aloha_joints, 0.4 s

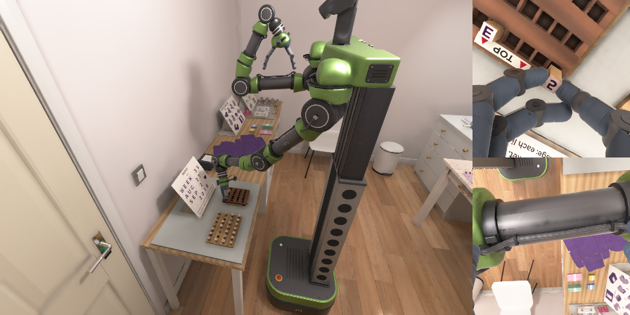R joints -2 78 129 -1 113 1, 266 -214 1587, 0 0 -100, 100 0 0, 126, tips 0 -75 146, 12 74 147, -12 74 147. L joints -28 33 39 -20 -105 -34, 533 15 869, -1 -4 -100, -48 88 -3, 0, tips 0 12 145, 12 -11 145, -12 10 129. Torso joints 790. Base. Camera 211 986 1831, 20 -81 -56, -98 -22 -3
[-0.488, 0.577, 0.678, -0.343, -1.827, -0.585, 0.00, 0.000, 0.012, 0.145, 0.012, -0.011, 0.145, -0.012, 0.010, 0.129, -0.031, 1.358, 2.258, -0.022, 1.970, 0.016, 1.00, 0.000, -0.075, 0.146, 0.012, 0.074, 0.147, -0.012, 0.074, 0.147, 0.790, 0.000, 0.000, 0.000]

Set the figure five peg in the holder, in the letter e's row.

[-0.488, 0.625, 0.545, -0.337, -1.747, -0.557, 0.00, 0.000, 0.004, 0.141, 0.012, -0.004, 0.142, -0.012, 0.012, 0.128, -0.031, 1.358, 2.258, -0.022, 1.970, 0.015, 1.00, 0.000, -0.075, 0.146, 0.012, 0.074, 0.147, -0.012, 0.074, 0.147, 0.790, 0.000, 0.000, 0.000]
